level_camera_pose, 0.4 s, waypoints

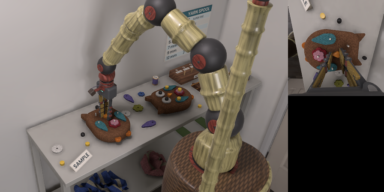R -108 1006 1210, 0 100 0, -68 0 73, 26. Base. Camera 1085, 4 59 81, 100 -7 0
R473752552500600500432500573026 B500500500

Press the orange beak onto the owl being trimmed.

R473751552500600500432500573036
